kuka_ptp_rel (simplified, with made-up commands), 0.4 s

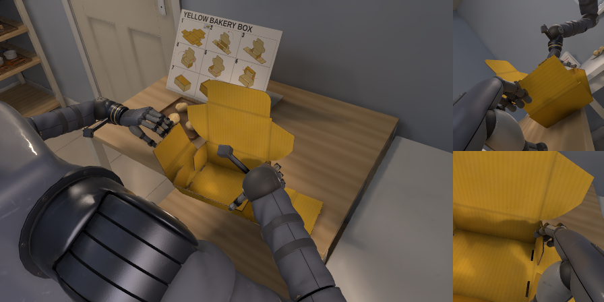R joints 22 43 -45 120 26 -61 70, 480 -104 847, 2 45 -89, 100 -6 -1, 96, tips 16 -25 116, 22 120 114, 3 123 113, -12 120 114, -28 117 93. L joints 23 43 -30 69 140 -76 -107, 501 212 856, 16 -75 -64, -2 65 -76, 64, tips 15 -7 125, 21 -86 126, 4 -86 125, -12 -87 122, -28 -89 109. Torso joints 703. Base. Camera -24 -417 1500, 60 45 -66, 56 -82 -5

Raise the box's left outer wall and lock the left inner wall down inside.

R: SET_thumb({thumb_x 0.1, thumb_y 2.6, thumb_z 0.2})
R: SET_index({index_x 0.0, index_y -1.7, index_z 0.2})
R: SET_middle({middle_x 0.0, middle_y -2.8, middle_z 1.8})
R: SET_ring({ring_x 0.1, ring_y -2.3, ring_z 1.1})
R: SET_little({little_x 0.0, little_y -1.7, little_z 1.2})
L: PTP_REL {A1 0.04, A2 -0.03, A3 -0.02, A4 -0.06, A5 -0.01, A6 -0.02, A7 0.01}
L: GRIP(64.2)
